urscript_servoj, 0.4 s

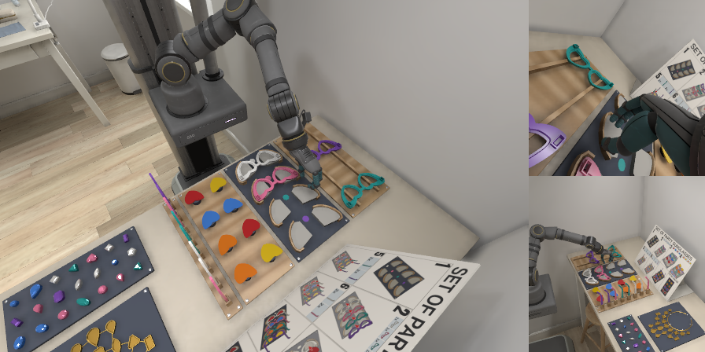R joints -72 58 -72 100 82 37 -35, 561 167 869, 1 0 -100, 100 8 1, 26, tips 12 20 104, 20 59 105, 5 59 105. Torso joints 496. Base. Camera 830 -128 1434, -50 29 -82, 52 85 -2
servoj([-1.2553, 1.0206, -1.2649, 1.7379, 1.4285, 0.6385, -0.6187])
rq_move(172)
set_thumb([0.012, 0.020, 0.104])
set_index([0.020, 0.059, 0.105])
set_middle([0.005, 0.059, 0.105])
set_torso([0.496])
set_base([0.000, 0.000, 0.0000])

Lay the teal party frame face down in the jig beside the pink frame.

servoj([-1.0359, 1.2984, -1.2841, 1.0862, 1.2642, 0.7998, -0.1066])
set_torso([0.495])
set_base([0.000, 0.000, 0.0003])
